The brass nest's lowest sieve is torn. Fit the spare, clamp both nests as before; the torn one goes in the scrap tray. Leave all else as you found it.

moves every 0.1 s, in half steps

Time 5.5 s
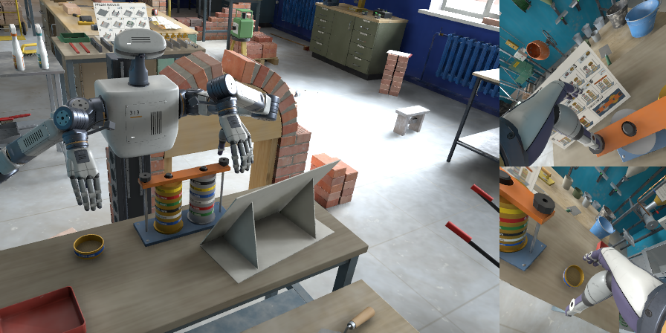C529 R401675499500600500553500415096t515488623i521606624m504606625r487607622l472604602e320674522 L497652528500600500447500584096t515512623i521394624m504394625r487393622l472396602e525639613

hold
R500498500 L500498500
R500490500e500490500 L500490500e500490500
R500480500e500480500 L500480500e500480500
R500468500e500468500 L500468500e500468500
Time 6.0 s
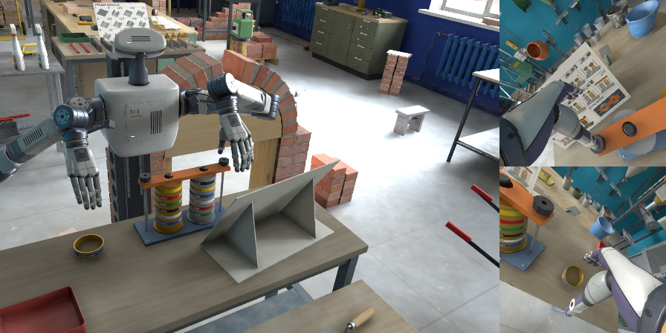C529 R401674499500600500553500415096t515488623i521606624m504606625r487607622l472604602e320673522 L497651528500600500446500584096t515512623i521394624m504394625r487393622l472396602e525637613

R500460500e500460500 L499460502e500460500
R500450500e503452499 L500450500e498452499
R500442500e504448495 L500442500e496446498
R500448500e504454497 L500448500e496452498
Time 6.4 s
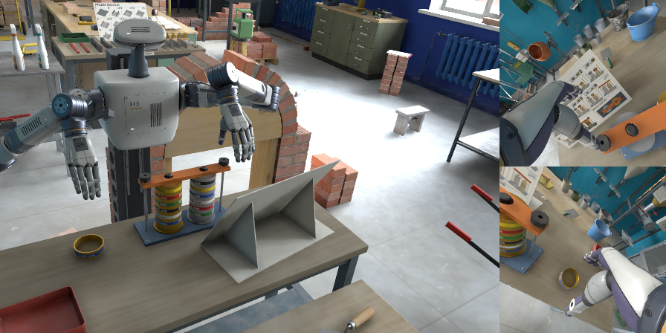C529 R401665499500600500553500415096t515488623i521606624m504606625r487607622l472604602e320664522 L497643528500600500447500584096t515512623i521394624m504394625r487393622l472396602e525628613

R500458500e503460499 L500456500e500458500
R500460500e499460502 L500460500e501460498
R500452500e500452500 L500452500e500454500
R500452500e500452500 L500452500e500454500
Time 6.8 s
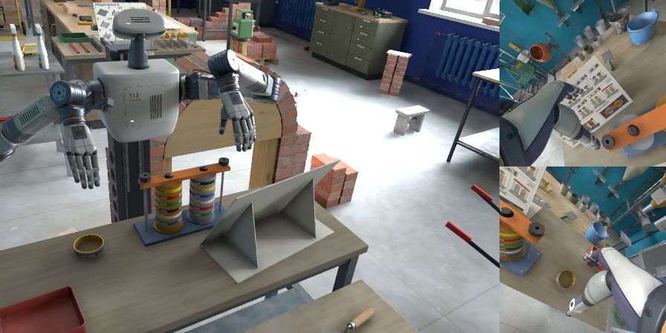C529 R401655499500600500553500415096t515488623i521606624m504606625r487607622l472604602e321656522 L497632528500600500447500585096t515512623i521394624m504394625r487393622l472396602e525620612

R500456500e500454500 L500456500e500454500
R500456500e500454500 L500456500e500454500
R500458500e499456502 L500458500e502456501
R500452500e500452500 L500452500e500452500
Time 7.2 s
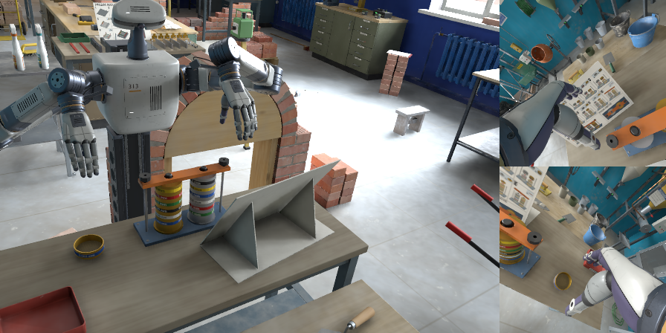C529 R401647499500600500553500415096t515488623i521606624m504606625r487607622l472604602e320647522 L497624528500600500447500585096t515512623i521394624m504394625r487393622l472396602e524611612

R500452500e500452500 L500452500e500452500
R500452500e500452500 L500454500e500452500
R500454500e500454500 L500454500e500454500
R500454500e500454500 L500456500e500454500
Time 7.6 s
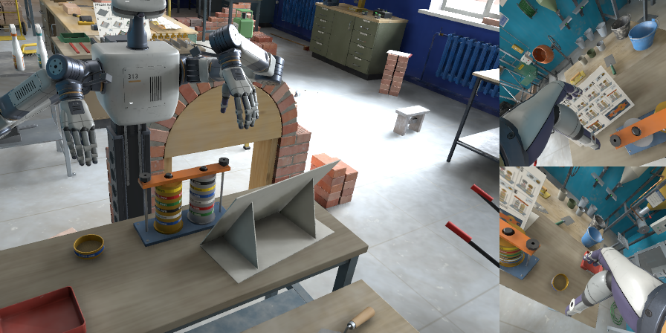C529 R401638499500600500553500415096t515488623i521606624m504606625r487607622l472604602e320638522 L497615528500600500447500585096t515512623i521394624m504394625r487393622l472396602e525602612

R500454500e500454500 L500452500e500454500
R500452500e500454500 L500452500e500454500
R500454500e500454500 L500452500e500454500
R500454500e500454500 L500456500e500454500
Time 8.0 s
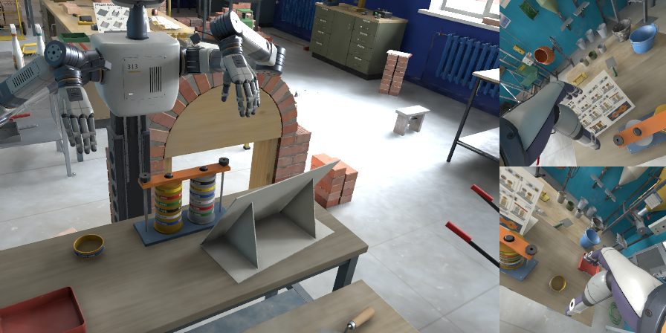C529 R401629499500600500553500415096t515488623i521606624m504606625r487607622l472604602e321629522 L497606528500600500447500585096t515512623i521394624m504394625r487393622l472396602e524593612

R500454500e500454500 L500456500e500454500
R500454500e500454500 L500456500e500454500
R500456500e500454500 L500454500e500454500
R500458500e499456502 L500456500e500456500
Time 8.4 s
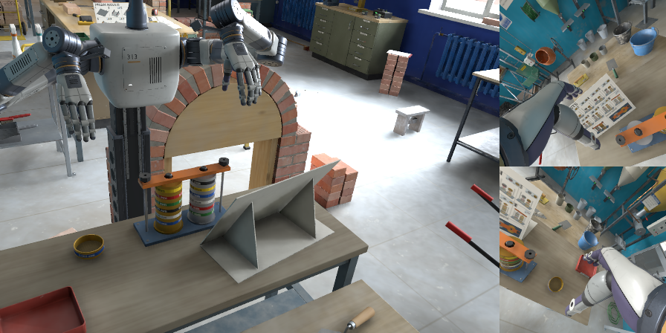C529 R401620499500600500553500415096t515488623i521606624m504606625r487607622l472604602e321621522 L497597528500600500447500585096t515512623i521394624m504394625r487393622l472396602e525585612

R500458500e496456503 L500458500e502456501
R500464500e494456504 L500464500e504458502
R500472500e494464504 L500472500e502466501
R500484500e496478503 L500484500e500480500
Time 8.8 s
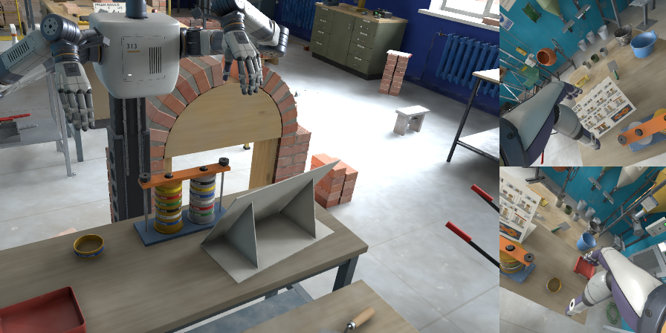C529 R401614499500600500553500415096t515488623i521606624m504606625r487607622l472604602e320613522 L497591528500600500447500584096t515512623i521394624m504394625r487393622l472396602e525577613

hold
hold
hold
R500498500 B500497500
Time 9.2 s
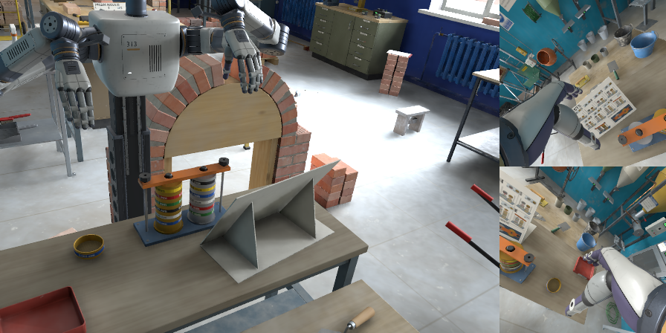C529 R401612499500600500553500415096t515488623i521606624m504606625r487607622l472604602e320612522 L497590528500600500446500584096t515512623i521394624m504394625r487393622l472396602e525576613

B500486500
B500471500
B500457500
B500453500
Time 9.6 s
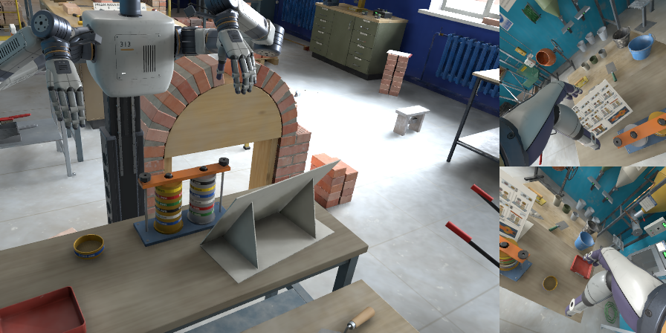C529 R396612496499600500553500415096t515488623i521606624m504606625r487607622l472604602e311612517 L493590525499600500446500584096t515512623i521394624m504394625r487393622l472396602e517576607

L486498491 B500458500
B500473500
hold
hold
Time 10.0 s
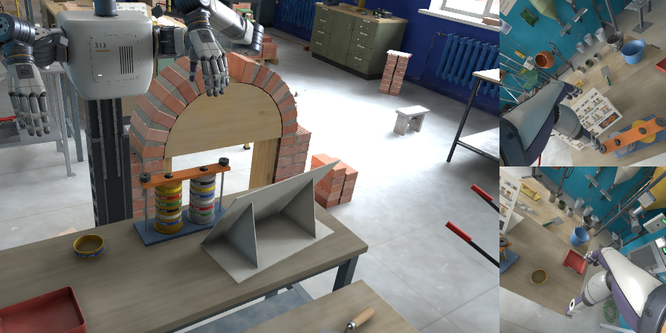C529 R379613486501600501553500415096t515488623i521606624m504606625r487607622l472604602e300612510 L475589514501600501447500585096t515512623i521394624m504394625r487393622l472396602e506576600

hold
hold
hold
hold
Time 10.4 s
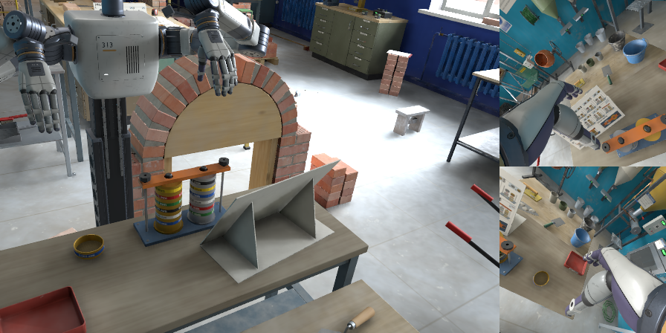C529 R383612488500600500553500415096t515488623i521606624m504606625r487607622l472604602e301612511 L480589517500600500446500584096t515512623i521394624m504394625r487393622l472396602e507576601

hold
hold
hold
hold
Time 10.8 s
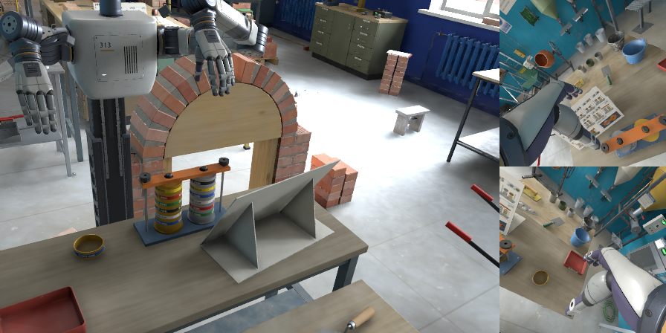C529 R382612488500600500553500415096t515488623i521606624m504606625r487607622l472604602e301612511 L479589516500600500446500584096t515512623i521394624m504394625r487393622l472396602e506576601

hold
hold
hold
Li501500500m501500500r500516501l500505502
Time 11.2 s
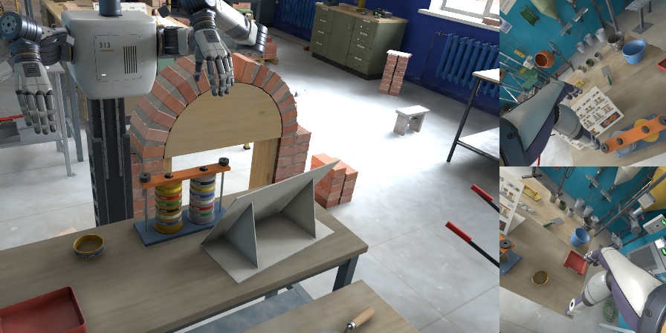C529 R382612487500600500553500415096t515488623i521606624m504606625r487607622l472604602e301612511 L478589516500600500447500585096t515512623i521394624m504394625r487393622l472396602e506576601

Li502500500r500543492l502529507
Li502500500m502500500r502562465l506558491
Lr503547448l507558463
Ll505531455
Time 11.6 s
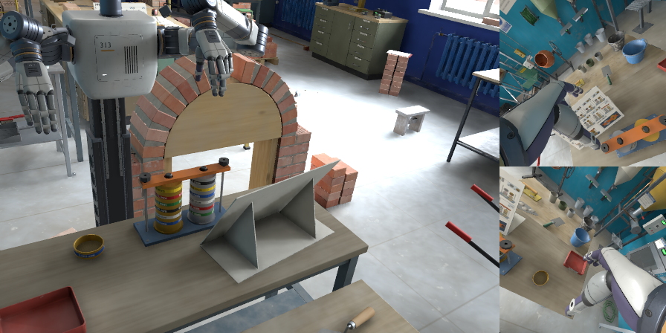C529 R382612487500600500553500415096t515488623i521606624m504606625r487607622l472604602e301612511 L479589516500600500446500584096t515512623i523395624m506394625r489451600l476444603e506576601

Lr501503481l501506468
hold
Lr500499496l500500495
Ll500500498
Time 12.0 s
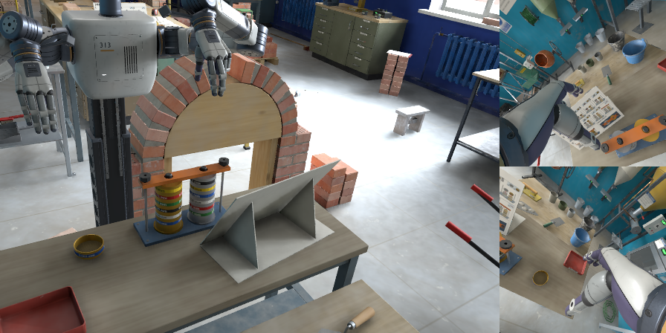C529 R382612487500600500553500415096t515488623i521606624m504606625r487607622l472604602e301612510 L479589516500600500447500584096t515512623i523394624m506394625r490460569l479461561e506576601

Ri501500500m501500500r500484501l500495502 Lr500500498
Ri502500500r500456492l502471507 Lr500500499
Ri502500500m502500500r502438465l506442491 L500500500
Rr503454448l507442463
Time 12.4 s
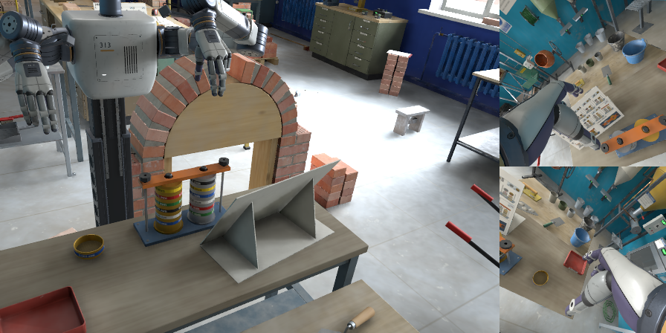C529 R382612487500600500553500415096t515488623i523605624m505606625r488559611l474570608e301612510 L479589516500600500447500585096t515512623i523394624m506394625r490460566l479461560e506576601

Rl505469455
Rl501494468
hold
Rr500500496l500500495
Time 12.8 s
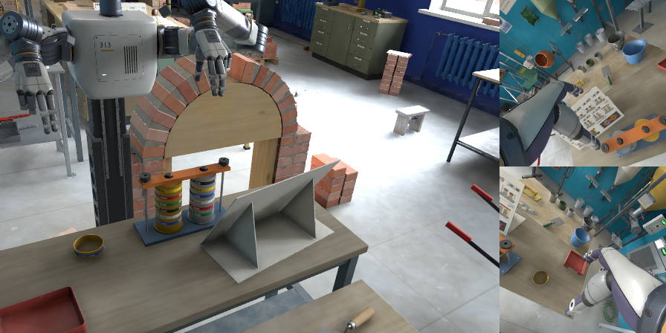C529 R382612487500600500553500415096t515488623i523606624m506606625r490540570l479539562e301612510 L479589516500600500447500585096t515512623i523394624m506394625r490460566l479461560e506576601

R502502501501500498500l500500498
R511504505504498495500
R523508513509498491500e503502499
R536512522515496487500e508500497
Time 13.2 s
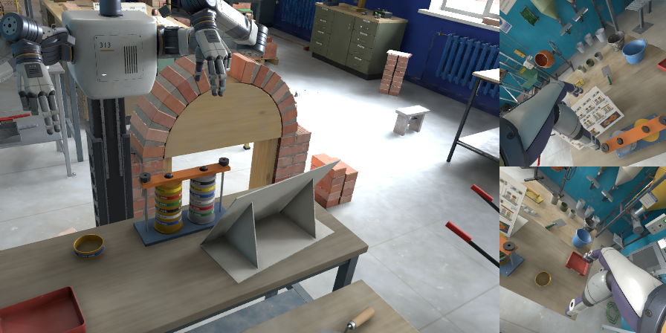C529 R384613488503600503554501416096t515488623i523606624m506606625r490540567l479539560e301612510 L479589516500600500447500584096t515512623i523394624m506394625r490460566l479461560e506576601

R549516532522496482500e508500497
R562518542531496477500e512504494
R574518555540496472500e514506493
R582516565548498468500e516508494
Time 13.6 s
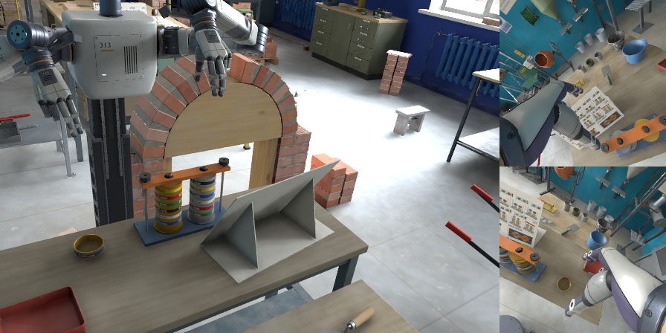C529 R395616497516597521557508418096t515488623i523606624m506606625r490540567l479539560e304613509 L479589516500600500446500584096t515512623i523394624m506394625r490460566l479461560e506576601

R589512578559500464500e513508495
R592506590570504464500e519508493
R592496596581508465500e523512493
R591482598592512468500e526510492
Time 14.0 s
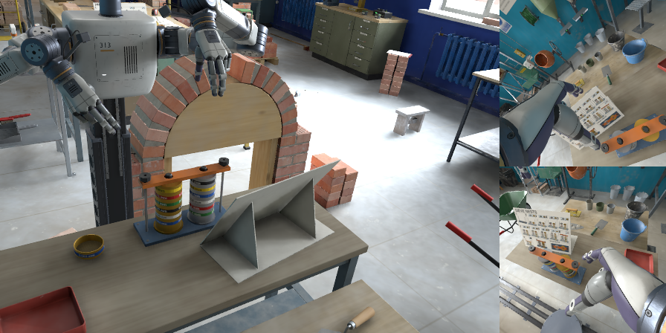C529 R413616514536574557559529425096t515488623i523606624m506606625r490540567l479539560e308614508 L479589516500600500447500584096t515512623i523394624m506394625r490460566l479461560e506576601

R589472597607516471500e525512494
R586460589618520479500e523510493
R583452572628526487500e528512493
R581448549637530496500e529512494
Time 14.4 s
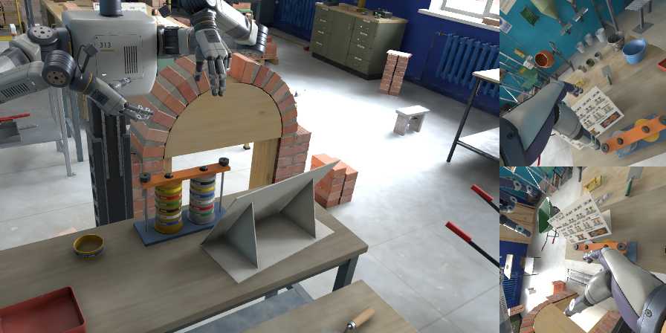C529 R430607532552513584558567454096t515488623i523606624m506606625r490540567l479539560e313616507 L479589516500600500446500584096t515512623i523394624m506394625r490460566l479461560e506576601

R579450524644532504500e529512494
R578458495651534514500e529510494
R577468468656536521500e532508493
R574476442658538526500e530502492
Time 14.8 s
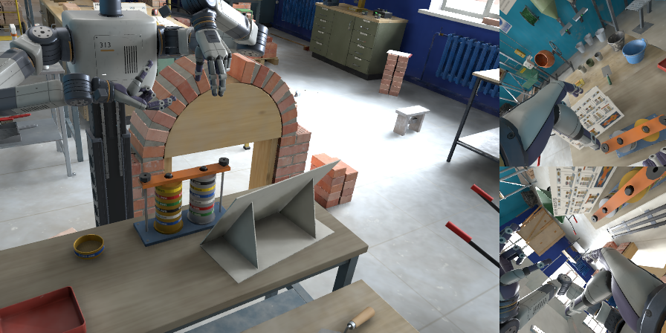C529 R446596532570448548549585520096t515488623i523606624m506606625r490540567l479539560e319618505 L479589516500600500447500584096t515512623i523394624m506394625r490460566l479461560e506576601

R565482422655538527500e528494491
R553490410652538525500e525484490
R541500404648538523500
R530518408644538524500
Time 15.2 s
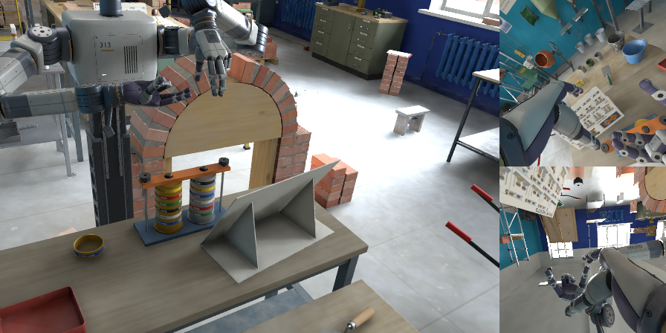C529 R457594513582451472551542576096t515488623i523606624m506606625r490540567l479539560e324616503 L479589516500600500447500584096t515512623i523394624m506394625r490460566l479461560e506576601

R522536415639538524500
R514556427637540525500e520470490
R503572442629542526500e522466491
R494582457623544525500e519470492
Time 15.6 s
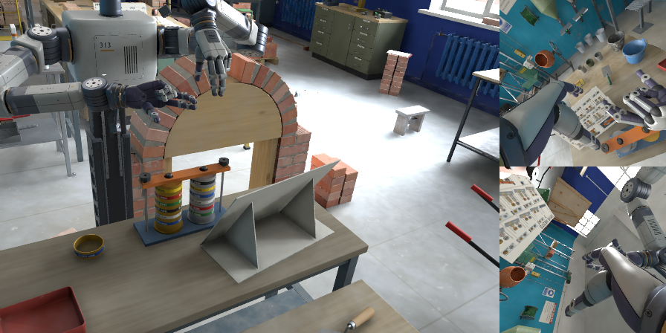C529 R460606497572511432569481570096t515488623i523606624m506606625r490540567l479539560e328611502 L479589516500600500447500584096t515512623i523394624m506394625r490460566l479461560e506576601

R484588473616546526500e519476493
R475586488607548526500e520476494
R469578501597548528500e519470493
R464566512587546528500e516472494
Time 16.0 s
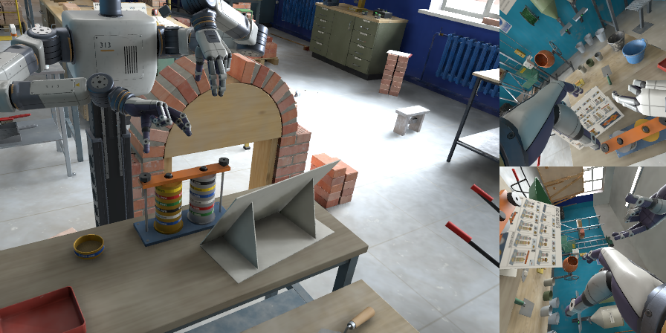C529 R455624494545568443589460522096t515488623i523606624m506606625r490540567l479539560e331606500 L479589516500600500447500584096t515512623i523394624m506394625r490460566l479461560e506576601

R460554519577544525500e513470495
R460542523567542523500e511472496
R461532526558540523500e511472496
R463522527549536523500e512476497
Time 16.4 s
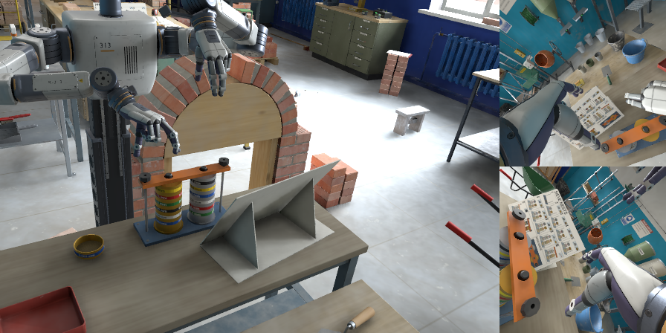C529 R447634499520594472594474480096t515488623i523606624m506606625r490540567l479539560e333601500 L479589516500600500447500584096t515512623i523394624m506394625r490460566l479461560e506576601

R466516526541530521500e510480498
R470510526534526518500e505484498
R474508523528522515500e507486499
R478506518521516512500e503488499
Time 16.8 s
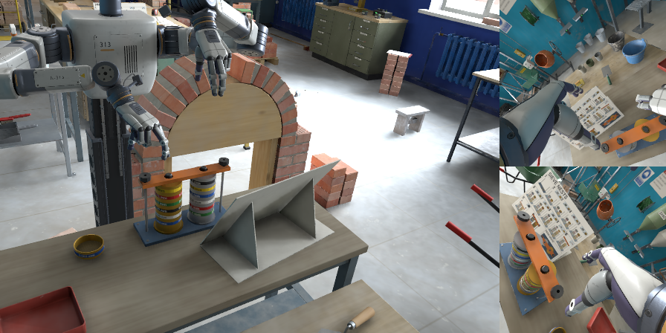C529 R440637505505600493591493459096t515488623i523606624m506606625r490540567l479539560e334598499 L479589516500600500447500585096t515512623i523394624m506394625r490460566l479461560e506576601

R485502513515512509500e503490499
R490500506e500492500
R496500503
hold
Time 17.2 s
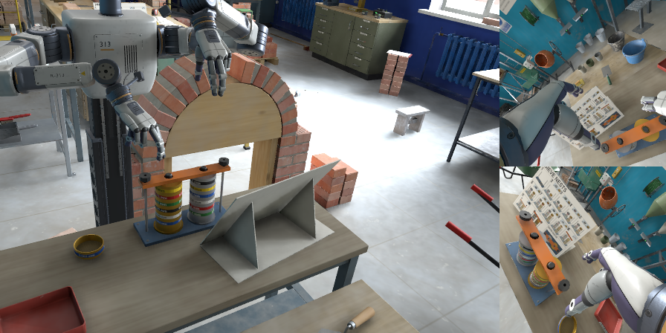C529 R438637507500600500589499453096t515488623i523606624m506606625r490540567l479539560e334596499 L479589516500600500447500585096t515512623i523394624m506394625r490460566l479461560e506576601

hold
hold
R500504500502526501500t500510501i500486501m500489500 L504514506500524500500t500490501i500514501m500511500
R500508500502552501500t500512501i500485501m500488500 L507530512500552500500t500488501i500515501m500512500
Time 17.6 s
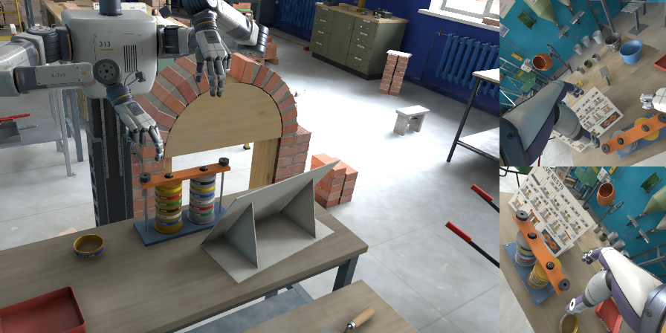C529 R437638507500600501584500446090t515494624i523597626m506600625r490540567l479539560e335597499 L478591517500600500454500589090t515507624i523403626m506400625r490460566l479461560e507576602

R501512503500576500500t500514501i501487500m500488500 L514548522500580500500t500486501i501513500m500512500
R504514502499586502500t500512500i501489500m500488500e566500500 L518554526500594500500t500488500i501511500m500512500
R504514502499594502500t500512500i500488500m500488500e584500504 L518558528499602502500t500488500i500512500m500512500
R503512499499596502500t500512500i500489500m500488500e587502508 L515560525499604502500t500488500i500511500m500512500
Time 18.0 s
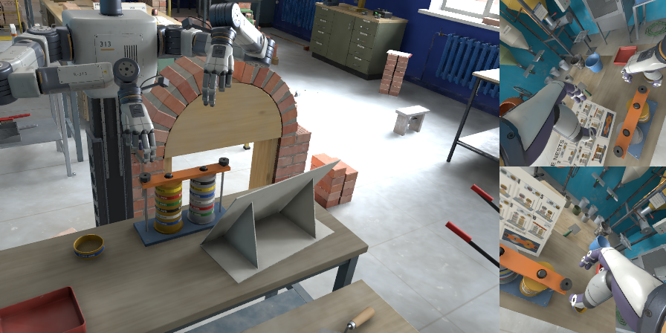C529 R438641507500600501542501409059t515509624i524581625m506585625r490540567l479539560e346597499 L482601522500600500513499599058t515491624i524419625m506416625r490460566l479461560e514588611

R500514500499596502500t500510500i500495500m500493500e590484511 L513560524499606502500t500490500i500505500m500506500
R498514499499596502500t500503500i500497500m500495500 L515558525500604500500t500497500i500503500m500505500
R498516499499596502500t500502500m500496500e585432520 L514562527500606500500t500497500m500504500e498538495
R502514501499594502500t500502500i500497500r500501499e582412528 L515558525500604500500t500498500i500503500e488536474
